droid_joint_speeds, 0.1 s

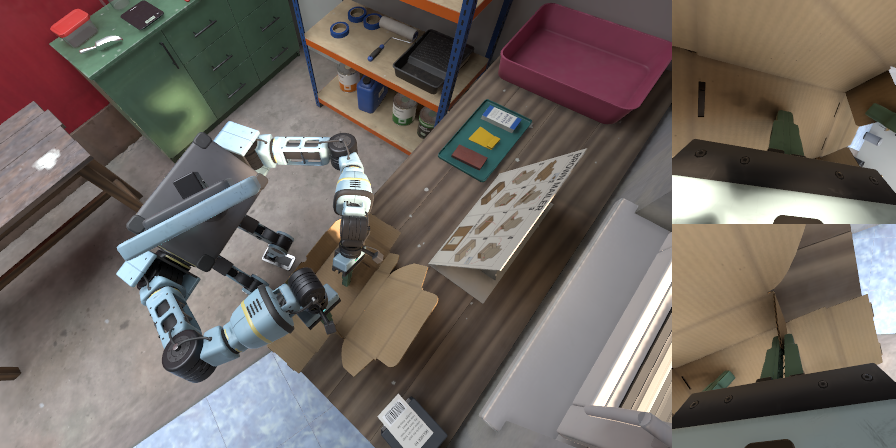R joints 154 22 -100 85 98 -95 79, 604 -128 892, 20 -16 -97, -33 -94 9, 4. L joints 130 26 -80 89 102 -69 55, 593 6 836, 8 -54 -84, -14 -84 53, 0. Torso joints 205. Base. Camera 786 -182 1841, -28 32 -91, 88 45 -12

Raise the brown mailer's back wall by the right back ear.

[-0.12, 0.24, 0.10, 0.35, 0.04, 0.25, 0.28, 0.96, 0.00, 0.00, 0.00, -0.01, 0.00, 0.00, -0.01, 1.00, 0.000, 0.000, 0.000, 0.00]
